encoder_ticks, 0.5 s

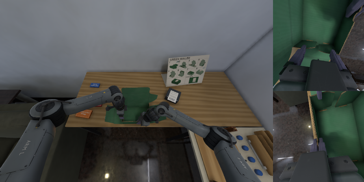R joints 46 29 -73 90 -60 -16 41, 420 -17 50, -3 47 -88, 100 2 -2, 7. L joints 76 23 -100 83 -72 -12 61, 491 118 88, 1 0 -100, -100 -2 -1, 84. Torso joints 487. Base. Head 0 57. Camera 230 0 827, 54 0 -84, 0 -100 0
2576,2381,1217,3073,1362,1864,2518,7,2907,2312,907,2993,1229,1917,2737,84,487,0,0,2048,2049,2700

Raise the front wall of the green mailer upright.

2577,2380,1217,3071,1357,1863,2525,0,2898,2302,903,2967,1238,1921,2723,69,487,0,0,2048,2050,2699
